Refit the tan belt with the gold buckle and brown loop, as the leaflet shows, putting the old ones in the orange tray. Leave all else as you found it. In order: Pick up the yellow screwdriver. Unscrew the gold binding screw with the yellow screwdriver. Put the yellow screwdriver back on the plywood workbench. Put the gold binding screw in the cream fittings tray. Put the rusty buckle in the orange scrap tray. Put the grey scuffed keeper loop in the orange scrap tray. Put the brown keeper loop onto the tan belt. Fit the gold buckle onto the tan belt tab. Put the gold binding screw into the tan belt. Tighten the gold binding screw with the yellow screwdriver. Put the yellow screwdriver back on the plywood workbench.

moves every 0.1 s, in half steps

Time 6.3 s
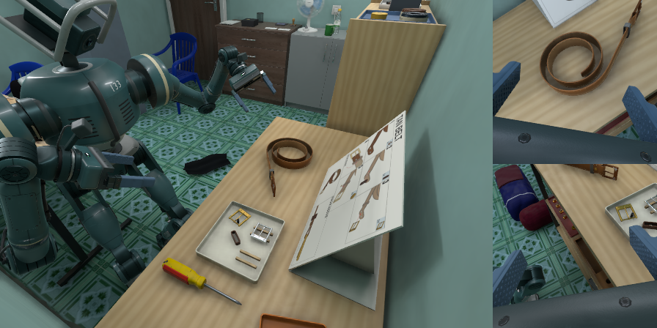C539 R439592360564555553568491427110e373631331 L512596461556558440417542463110e449626523

hold
R500496500 L500496500
R500488500e500488500 L500488500e500488500
R500476500e498474502 L500474500e498474500
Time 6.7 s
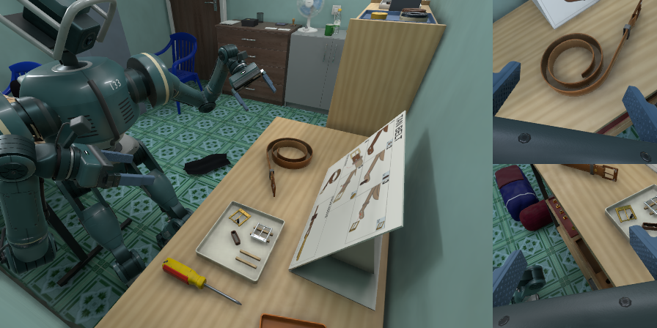C539 R439590360564555553568492427110e373630331 L512594461556558440417542463110e449625523

R500464500e498464502 L500464500e498462500
R500454500e502456498 L500456500e502456500
R500446500e508450494 L500446500e510450502
R500454500e504456496 L500452500e506456500
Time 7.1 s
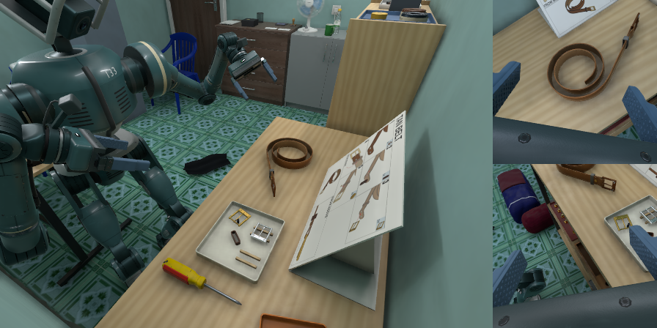C539 R439579360564555553568491427110e374620330 L512583461556558440417542463110e450615523

R500462500e500460500 L500462500e500462500
R500462500e500462500 L500464500e498462500
R500460500e500460500 L500460500e500460500
R500458500e500460500 L500460500e500460500
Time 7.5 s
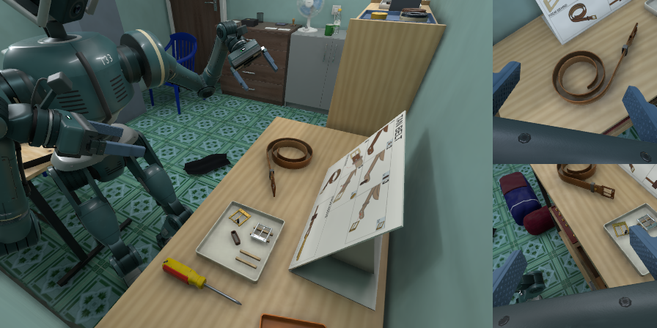C539 R439570360564555553568492427110e374611330 L512575461556558440417542463110e450606523

R500460500e500460500 L500460500e500460500
R500460500e500460500 L500460500e500460500
R500462500e498462500 L500462500e498462500
R500462500e498462500 L500462500e498462500
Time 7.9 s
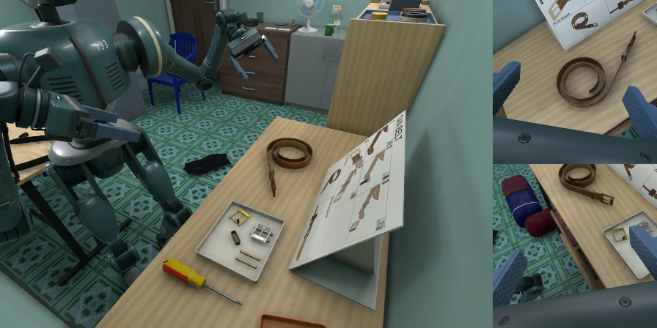C539 R439562360564555553568492427110e374602330 L512566461556558440417542463110e450597523

R500462500e498462502 L500462500e498462500
R500462500e500462502 L500462500e498462500
R500462500e500462502 L500462500e498462500
R500468500e496466504 L500468500e494466498
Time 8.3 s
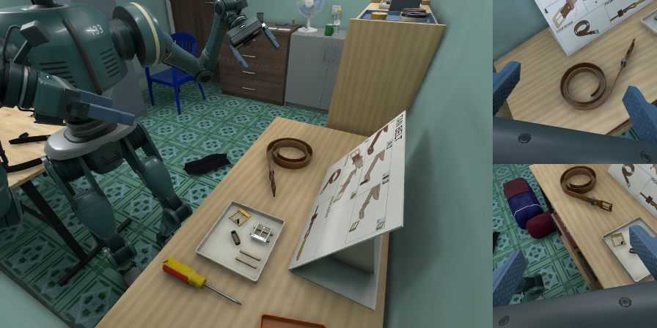C539 R439553360564555553568491427110e374593330 L512557461556558440417542463110e450589523

R500482500e492478504 L500482500e492478498
R500492500 L500492500
hold
hold
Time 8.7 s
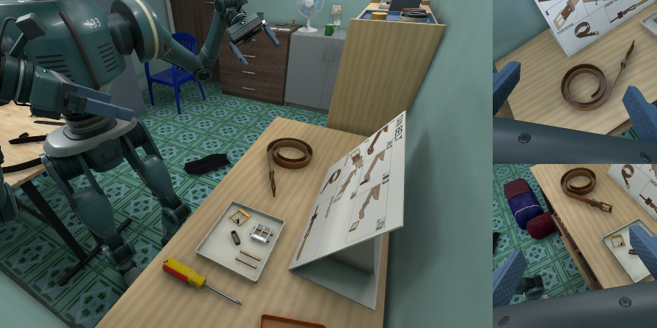C539 R439552360564555553568491427110e372590331 L512556461556558440417542463110e449586523

hold
hold
B501502501
L500500500 B502506505
B505511511
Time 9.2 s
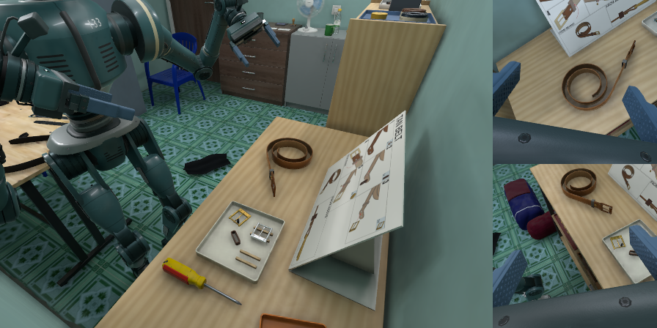C539 R440552361564555554568491428110e374590331 L513556463556558441417542462110e449586524

B507517516
B509522521
B510526524
B512530528
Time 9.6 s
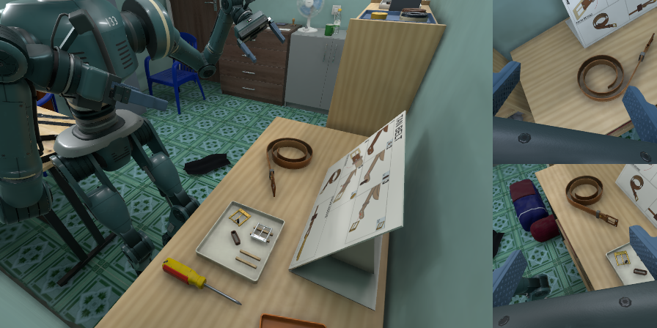C539 R453551370560555558573491432110e389590336 L520556476560558444420542457110e452586533

B513533530
B514535532
B514535532
R500500500 B513535532
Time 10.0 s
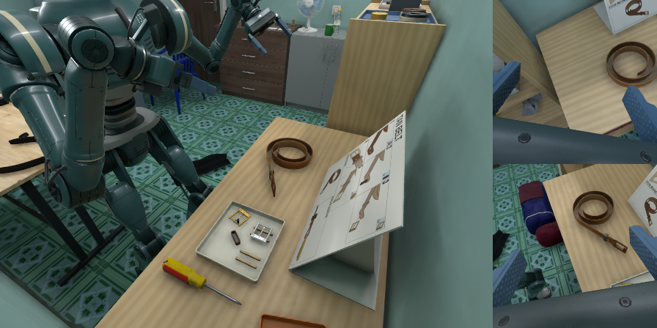C539 R473552387554555563579492439110e413590347 L529556499565558450424542450110e457586549

B513534532
B512531530
B511529527
B510525523
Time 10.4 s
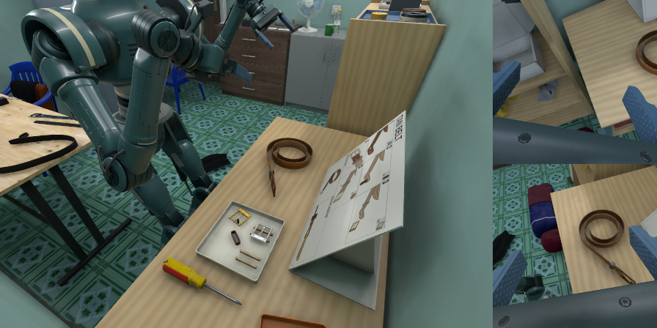C539 R490552405548555568584492447110e434590359 L536556521569558457429542443110e459586564

B509520519
B507515515
B504510510
B501505504
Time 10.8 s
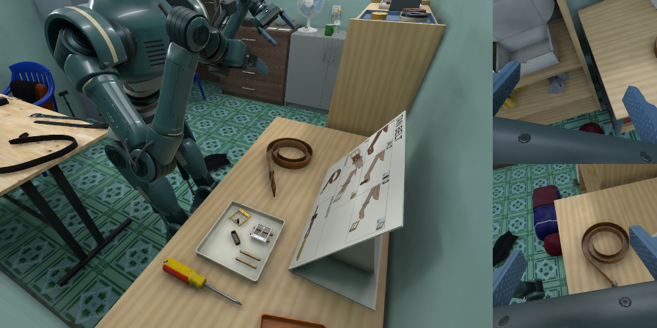C539 R498552414545555570587492451110e444590366 L538556532571558460432542440110e459586572

hold
hold
hold
hold
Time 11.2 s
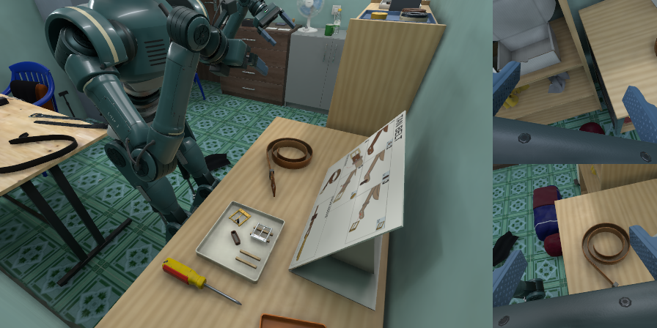C539 R498552414545555570587491451110e444590366 L538556533571558460432542439110e459586572

hold
hold
R494508492502504500500e479504483 L499506488500502502500
R489518481502510498460e451510466 L495514472500504506460
R478532463504520496460e416520454 L492524450502506510460
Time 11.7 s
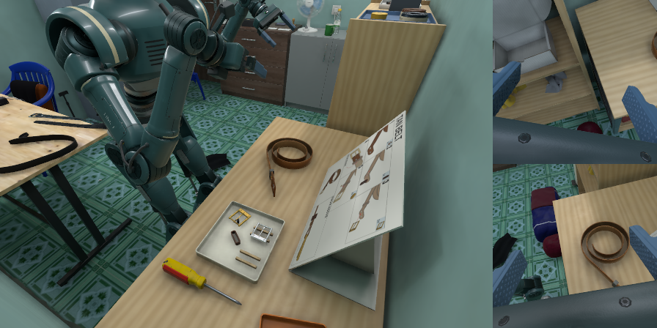C539 R497554413548554569585491448110e439591363 L538558530569559459431540440104e459585573

R470544449508528494460e387536465 L489534429503508514460
R463554438510534494460e370552494 L486542413503512518460
R459560430510538492460e359558524 L486546403505512520460
R461558434508536492467e366552542 L486544409505512518460
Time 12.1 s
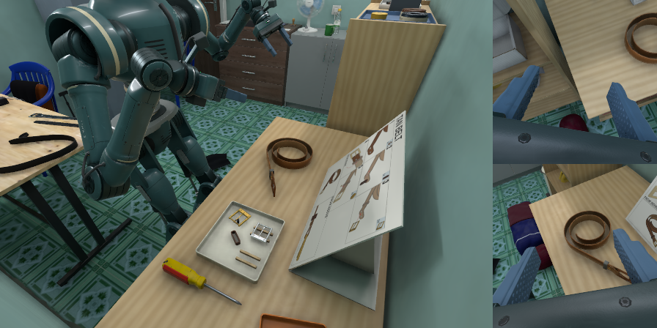C539 R490565399567547558569492428074e411602361 L535566512558569456422532447068e464579576

R463554438508532494500e381542559 L486542417505510516465e544452510
R468548445506528494500e399532566 L489538429503508514500e557504474
R474540453504524494500 L491530440503508512500e563560433
R478536459504522494500 L492524444504508510500e562574415
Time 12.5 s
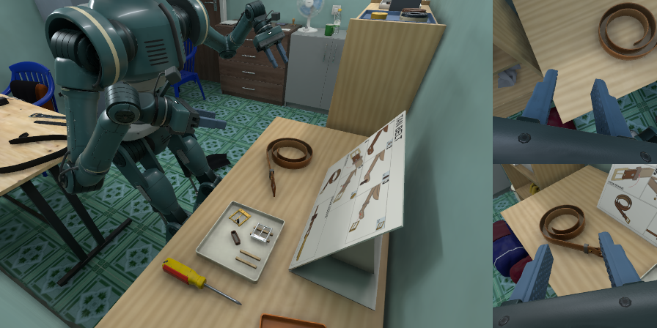C539 R482575387580540544551494414050e389609374 L532575496547576456415525454033e476580570

R476534461504522494500 L492524444504508510500e552562414
R468542451504526492500 L491532432505508512500e548558400
R461556434506534490500 L488542413509510514500e549556382
R455566422506538490500 L484546401511510517500e543546378
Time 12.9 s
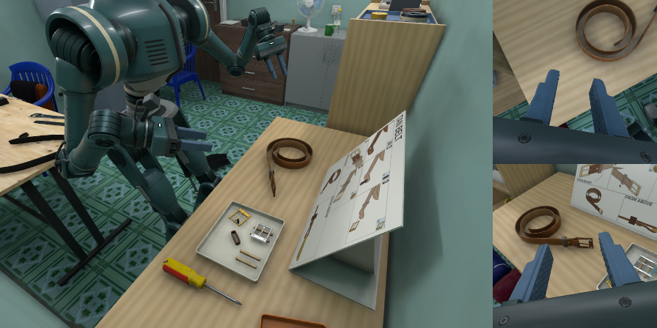C539 R476583377589534531535494406050e374611393 L531581483538582456411520459033e487593548

R453566420505540488500 L484546399513510517500e533532385
R451564422505540488500 L484546403513512515500e522522397
R449564422503540488500 L486548403513512515500e516514407
R451562424501540488500e497490570 L488548405513510513500e514506415
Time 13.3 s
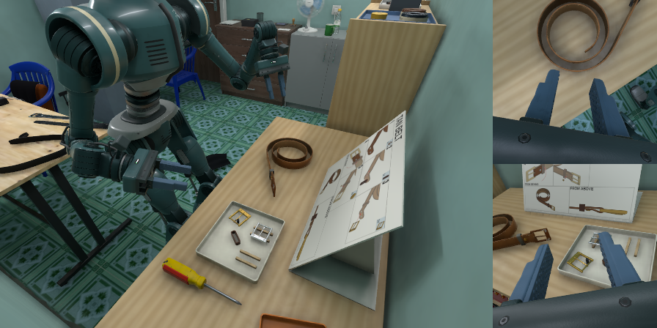C539 R464600357597524500501497400050e368609415 L527593458522590463405511470033e493598524

R451564424501540486500e482484543 L486548405514508511500e512502416
R449566422501540486500e469480521 L484548403516508511500
R447564422501538486500e474484509 L486546403516510511500
R453562430499534488500e490492502 L488546405516510511500
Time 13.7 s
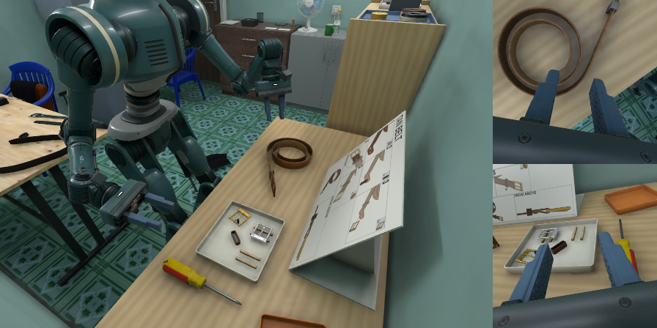C539 R454612342595515474474498403050e363605421 L524602439513595473403506477033e495597505

R464562442497528488500e504502500 L490548407516508509500
R476562459497520488500e516510499 L490548405518508507500
R487560475496512490500e524516497 L490548405518508507500
R499550488494506490500e522514495 L490546405516508507500
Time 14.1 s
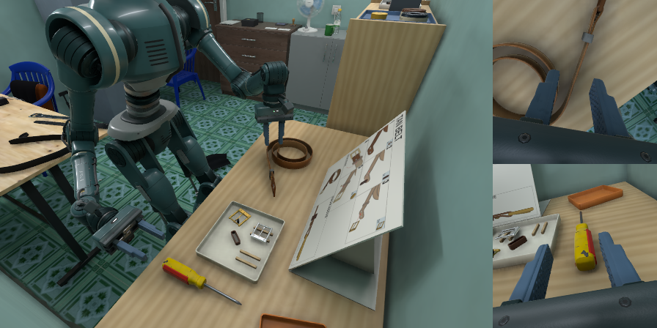C539 R447626331590506457457500410050e366607421 L522613418504599486401502484033e496591486

R502536496496502492500e514508491 L492544410516508505500
R502522498498500496500e508504492 L493538424514508503500
R502510500e504502496 L496528444510506500500
R500504500e502502500 L498518464
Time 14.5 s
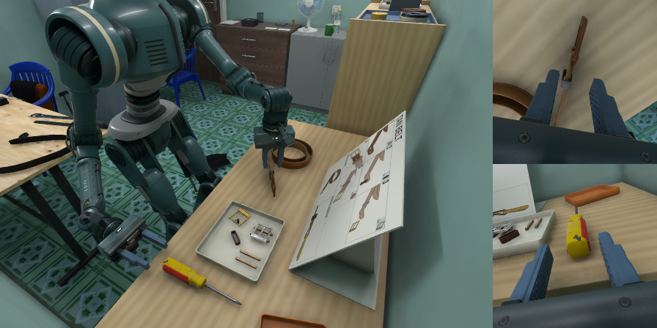C539 R447633330589500455455500411050e368608419 L519622400501600499400500491033e493581468

R500502500 L499510482500500502500
L500506494500500502500
hold
hold
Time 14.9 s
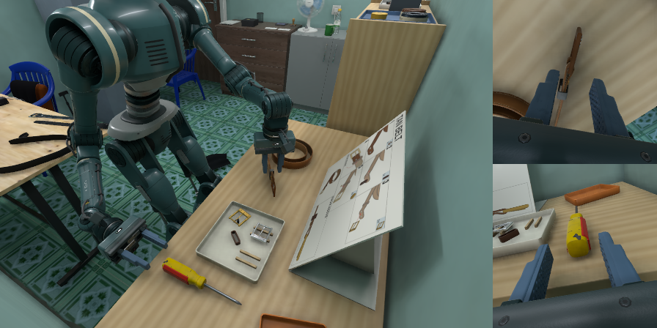C539 R447634330589500455455500411050e369609419 L519624396500600500400500492033e492579465

hold
L498490504496500500500
L494478510492500500500
L487462521484498499500
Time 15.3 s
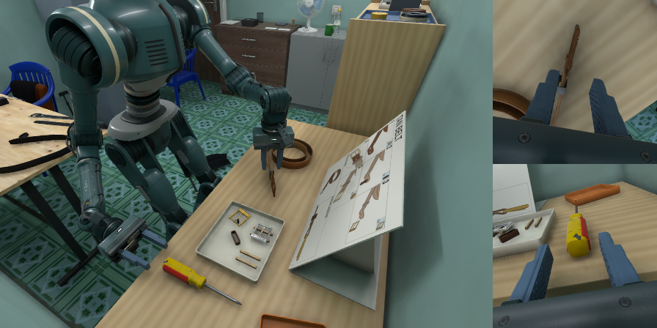C539 R447634330589500455455500411050e369609419 L518620398500600495400500491033e493581468

L481448529478498499500
L478442535476498499500
L479442533476498497500
L485456523484500499500
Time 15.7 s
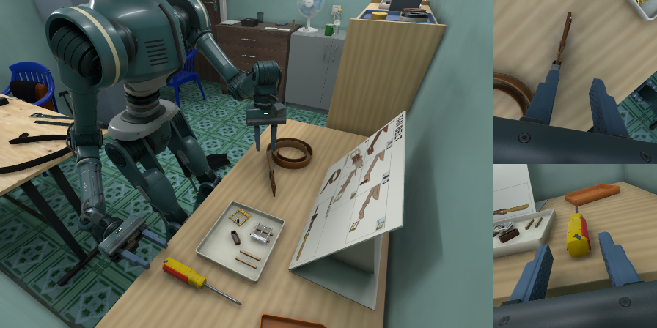C539 R447634330589500455455500411050e368609419 L514607405503597477401501490033e493590479

L491472514490500500500
L496488508
hold
hold
hold
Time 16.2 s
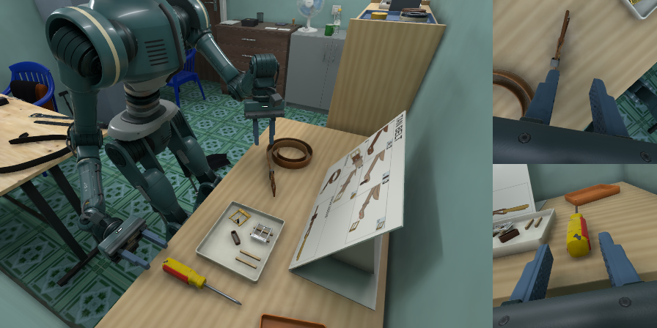C539 R447634330589500455455500411050e368609419 L513605407503597475401500490033e493592482

hold
L500498498498502500500
L500498494498504498500
L500496490496508496500
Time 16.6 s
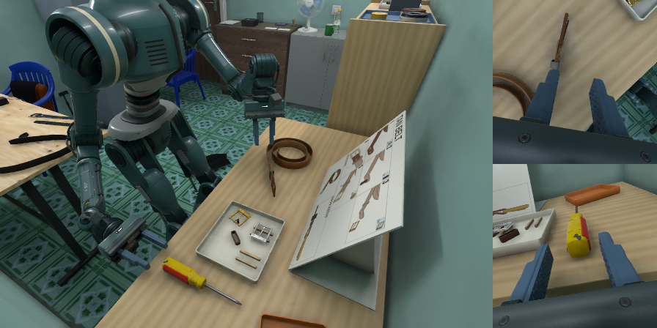C539 R447634330589500455455500411050e368609419 L513605406503596473400501492033e493591481

L501494486492514494500
L501492482490518490500
L499490476489522487500
L499486472487528483500
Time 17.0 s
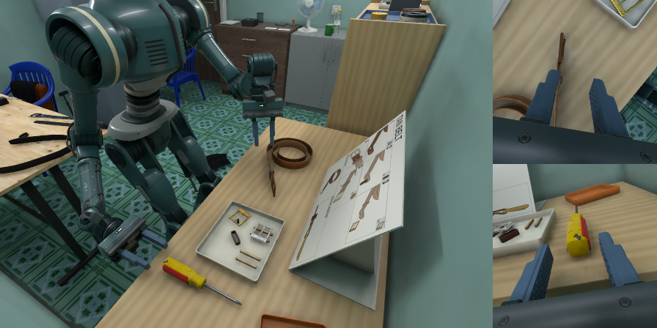C539 R447634330589500455455500411050e368609419 L513603401507593465401510507033e494591482

L497484468485532481500
L496480464483536477500
L492476460483538473500
L490472458481542471500
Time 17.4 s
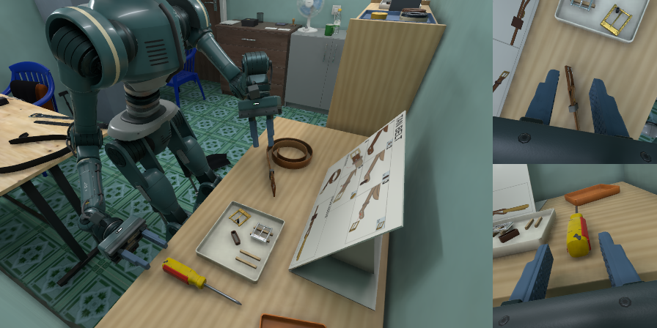C539 R447634330589500455455500411050e368609419 L512598392512586451410530532033e495590482

L486470455479546467500
L482466453478550463500
L476462453476552459500
L472458453476552455500
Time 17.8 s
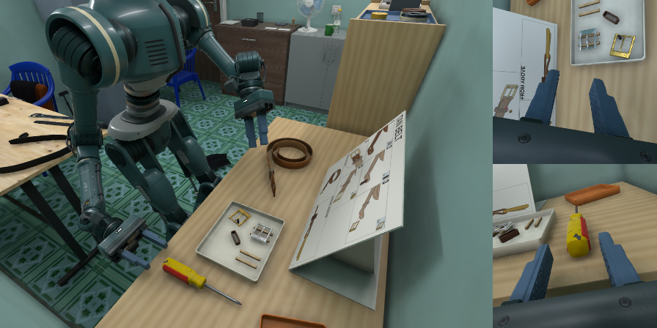C539 R447634330589500455455500411050e368609419 L507590382513572432441561553033e497589484

L468456455474552451500
L466454454470554447500
L468452459466550443500
L480454463463540440500
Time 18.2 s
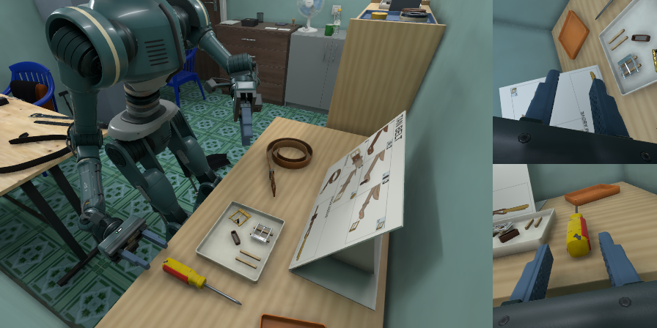C539 R447634330589500455455500411050e368609419 L500579372509549413494587549033e499588486

L495460472460528444500
L511466478460518446500
L525470487460510450500
L528470493460506450500e501510530
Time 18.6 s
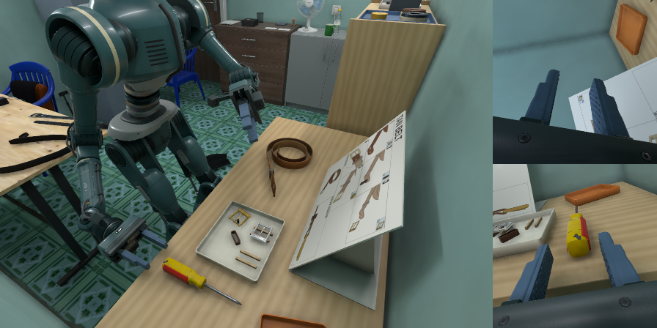C539 R447634330589500455455500411050e368609419 L504572368512517402536591520033e499590491

L520470501460506446500e501508526
L508470506460508442500e497512524
L491474512462510442500e497512520
L477480517465512438500
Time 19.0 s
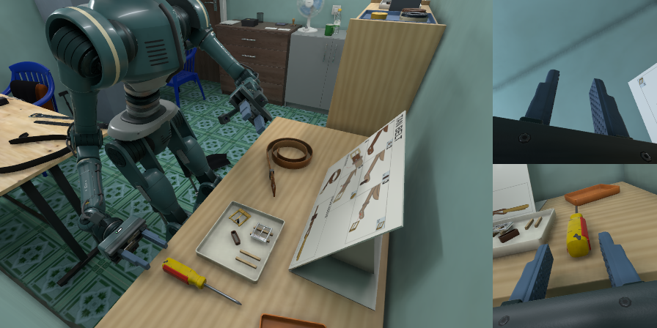C539 R447634330589500455455500411050e368609419 L504566370505483402573568492033e499592496

L461492522467516437500
L445502530469520433500e497506518
L431508533471524427500e501502514
L412514536472530413500e510490508
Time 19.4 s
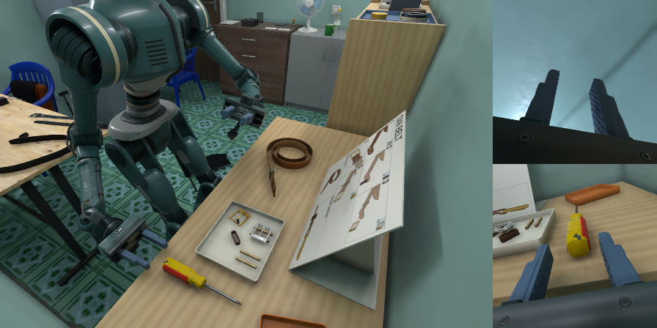C539 R447634330589500455455500411050e368609419 L493566375480467408593523471033e499593500

L406518536470532401500e520478499
L407526532471532393500e528466491
L421536529475532393500e533458485
L437548529477532395500e533452483
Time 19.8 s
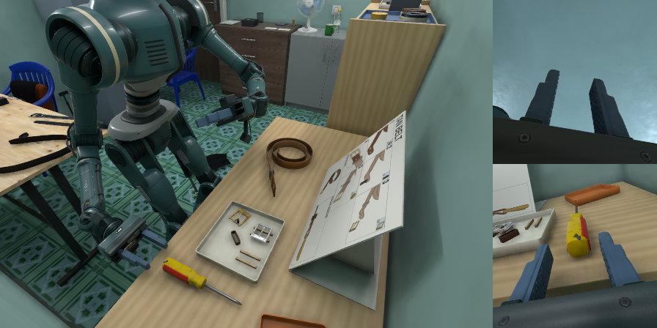C539 R447634330589500455455500411050e368609419 L472573383434488426563438454033e504587499

L459560530478534399500e529452483
L481568531482536401500e527452483
L501574532486536405500e525454485
L521574533490534413500e523456487
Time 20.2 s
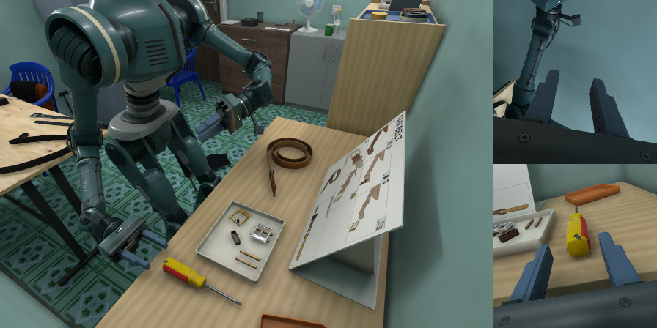C539 R447634330589500455455500411050e369609419 L468587389424529442499410456033e510577496

L539570532494534418500e520456489
L553562532497534424500e517458487
L565552531501532428500e515458489
L573542529505530432500e512460491
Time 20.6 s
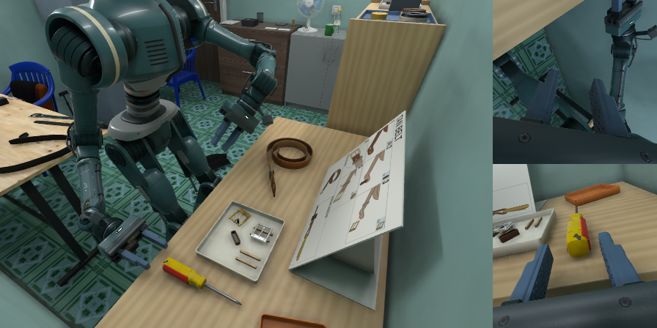C539 R447634330589500455455500411050e369608419 L479601396441569459439428467033e514567494

L575532527507526438500e510464490
L575524525508524444500e510466494
L575514525508522450500e508470492
L573504523510518454500e506474496
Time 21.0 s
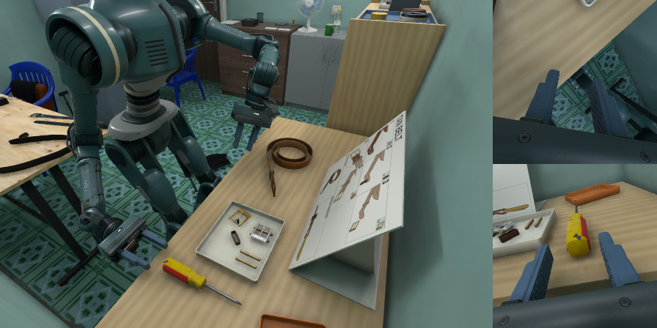C539 R447634330589500455455500411050e368609419 L498607403474593473407468480033e516560492

L565500519510514460500e506472498
L555498516509512466500e504478496
L547494514509510472500e502484496
L538492512507508478500e502488498
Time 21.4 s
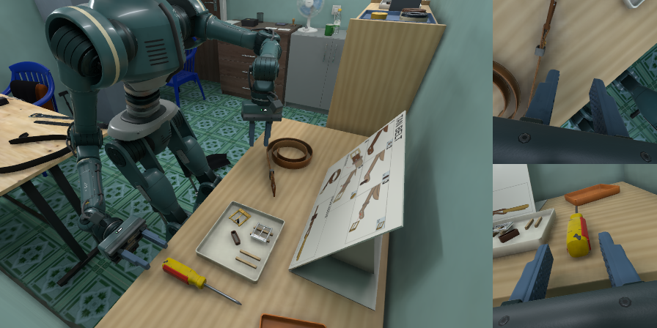C539 R447634330589500455455500411050e369608419 L508606406493598480401490486033e517555492

L530494507505506482500
L520496505503504488500
L510498502
hold
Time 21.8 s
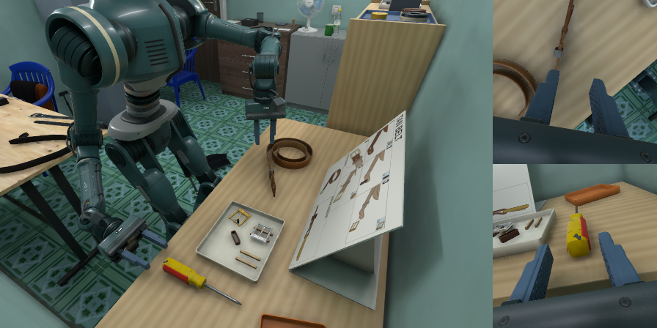C539 R447634330589500455455500411050e369608419 L513605407502598482401500490033e518554492

hold
L502508496504500500500
L506520490506500500500
L511536480508500500500
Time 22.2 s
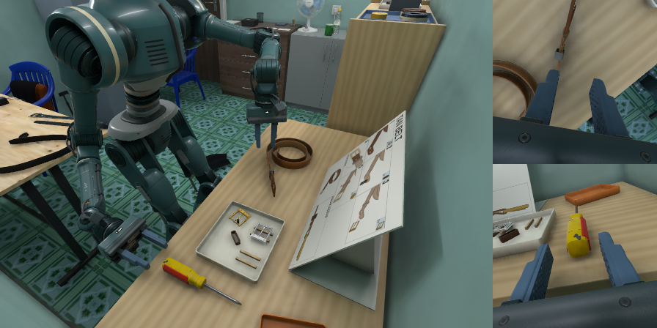C539 R447634330589500455455500411050e369608419 L514608406502599485401500490033e517554489

L517550475512500501500
L521562469516500503500
L523566467516500503500
L519554473512500501500
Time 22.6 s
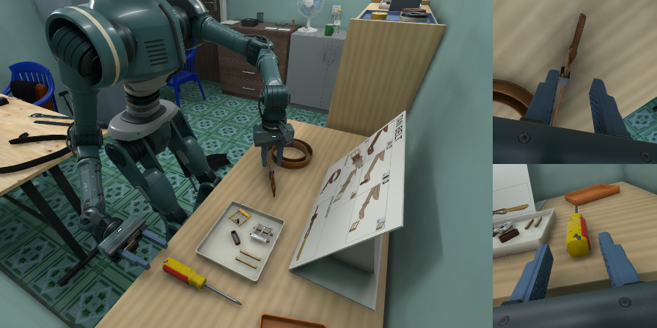C539 R447634330589500455455500411050e369608419 L519622399500600497401499490033e510558476

L513538481508500498500
L509522488506500498500
L504510494
hold
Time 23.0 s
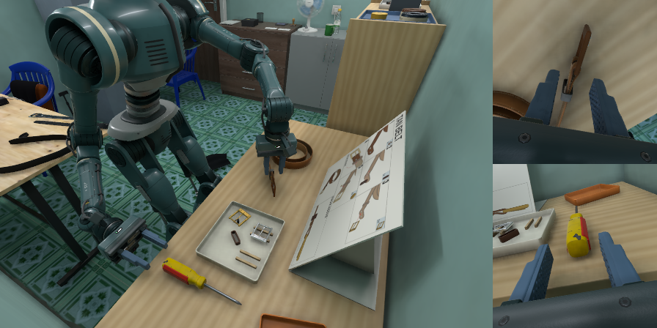C539 R447634330589500455455500411050e369608419 L520626397500600501401500490033e505560469

hold
hold
R504502498 L500506498
R510504494 L500516496
R520506491 L498528496
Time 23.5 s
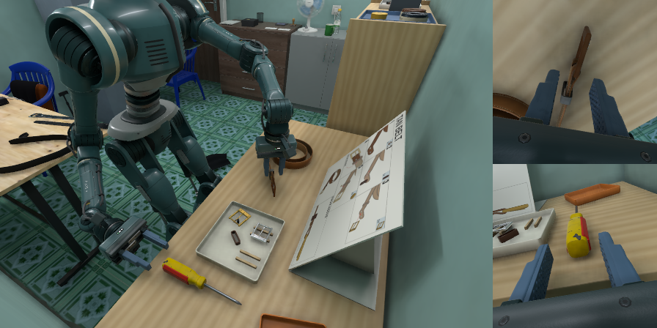C539 R448634330589500455455500411050e369609419 L520628396500600501401500490033e505560468

R529508485 L498536496500502500500
R533512483 L500538496
R533512483 L498538496
R529510485 L500528500
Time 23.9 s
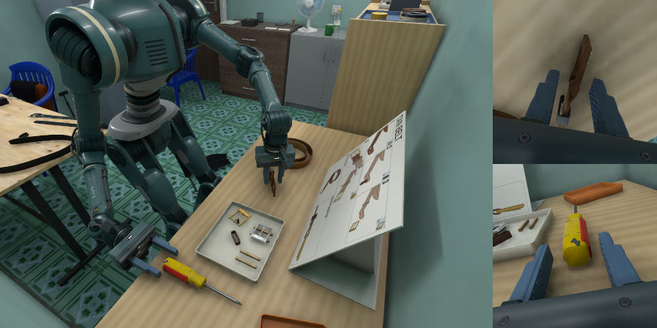C539 R455636326589500455455500411050e374612414 L520636395500600501400500490033e501564466

R520508489 L500518500498500500466
R512504495
R504502498500500500460
R502500498500500500460 L500500500
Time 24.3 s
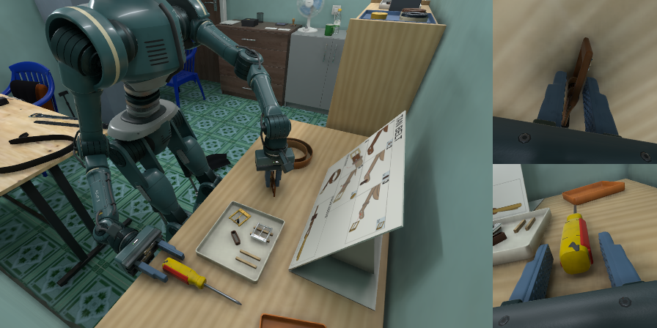C539 R458637325590500455455500410050e376613412 L520639395500600500400500490015e501565466

R500500498500500500460
R500500500500500500460
hold
hold
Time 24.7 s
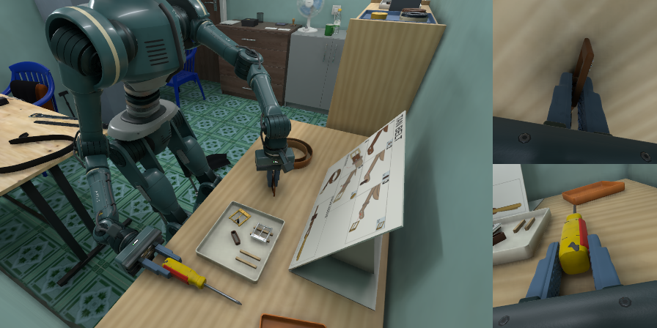C539 R458637324590500455455500410028e376613412 L520639395500600500400500490008e501565466

hold
L500500500
L500498500
R500496500 L500490500
R498488502 L500478500
R498474506 L500462502502498500500
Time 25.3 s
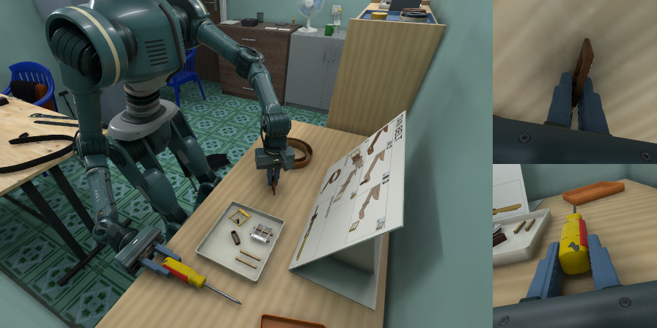C539 R458637324589500455455500411028e375612412 L520637395500600500400500490008e502564466

R497462512498498500500 L500450506502496500500
R497452528498494500500 L501446516500488500500
R498444546498492500500 L501448526500482500500
R499442566498488500500 L502450536500476500500
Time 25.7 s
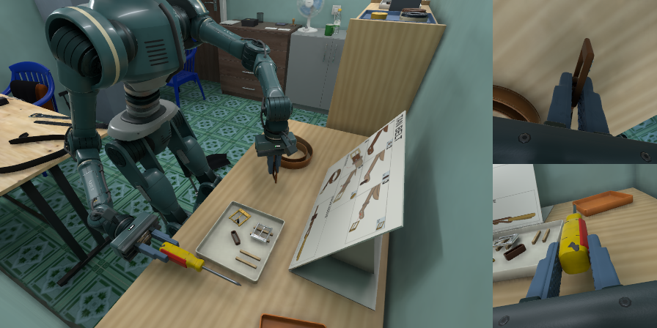C539 R458626330591500458458499409028e368609415 L520625399500600500402500482008e508559472

R502444584496482500500 L500452542500470500500
R508454592496472500500 L500460540502470502500
R518464599494462500500 L500466536502476502500
R527476605492452500500 L501474524502482500500
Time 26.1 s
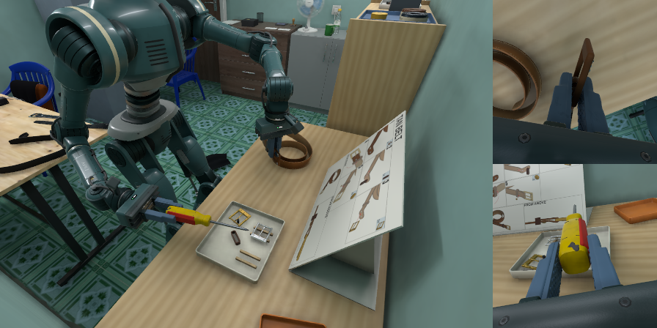C539 R460616351597500478478496403028e357602419 L520616407500600500408500462008e514556482

R533484610490444500500e470486451 L501484516500488500500
R535490610490438500500e481494433
R535492612490438500500
R530494599492448498500 L500500500502500500500
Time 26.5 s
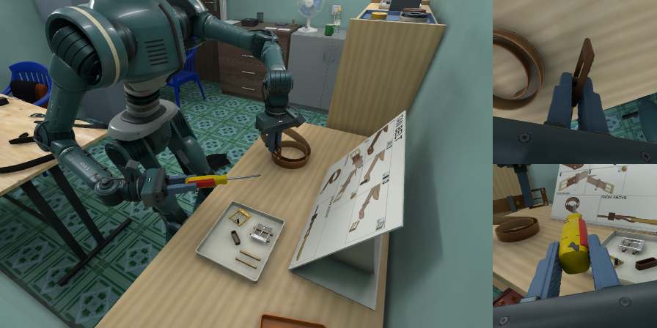C539 R467613375598500522521488403028e353600407 L520614409500600500410500457008e515555484

R524496587492460498500
R517498571494474498500
R514498553496486498500
R509500532
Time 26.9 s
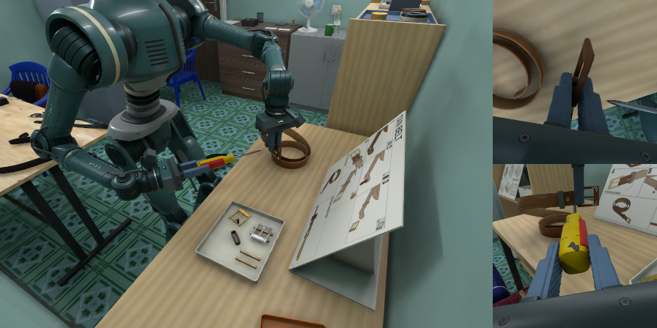C539 R472612391591500542541483411028e355602402 L520614410500600501410500457008e515555484

R505500518498498500500
R502500508
hold
hold
